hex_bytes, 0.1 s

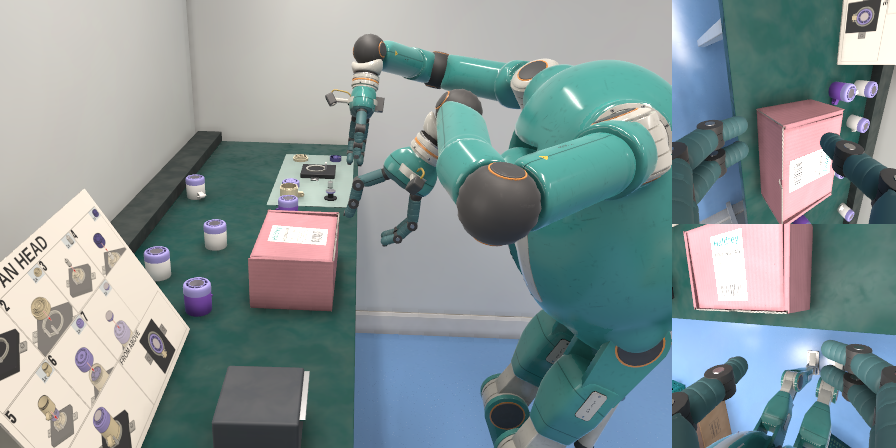R 52 388 1287, -11 88 -45, -1 46 89, 60, tips 0 -39 146, 12 38 147, -12 38 147. L 67 408 959, -55 83 4, -83 -56 8, 59, tips 0 39 146, 12 -38 147, -12 -37 146. Base. Camera 607, 1 39 92, 100 -2 0

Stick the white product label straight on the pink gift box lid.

done
